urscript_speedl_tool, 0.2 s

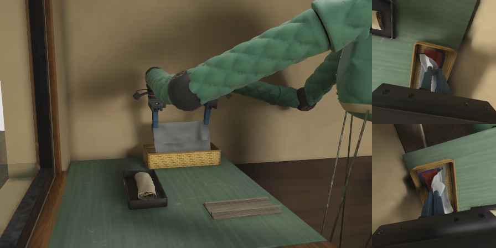R 93 279 1584, -13 99 7, 22 9 -97, 3. L -133 284 1527, -2 100 10, -23 -10 97, 11. Base. Camera 467, 0 18 98, 100 -1 0

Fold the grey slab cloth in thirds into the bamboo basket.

speedl(in_tool([0.001, -0.057, 0.051, 0.16, 0.05, -0.04]), a=5) # right
rq_move(246) # right
speedl(in_tool([0.000, 0.059, 0.053, -0.19, 0.01, 0.00]), a=5) # left
rq_move(234) # left
set_base([0.000, 0.000, 0.00])
